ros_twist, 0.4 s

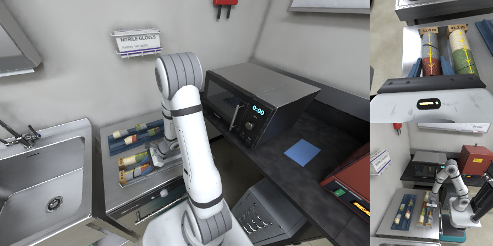R 400 143 47, 7 76 -64, 100 -8 1, 47. Base. Camera -3 111 673, 65 -35 -67, -47 -88 0

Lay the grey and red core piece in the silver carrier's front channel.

twist: {linear: {x: -0.002, y: 0.020, z: -0.018}, angular: {x: 0.00, y: 0.00, z: 0.00}}
gripper: {position: 0.037}
cmd_vel: {linear: {x: 0.000, y: 0.000}, angular: {z: 0.000}}
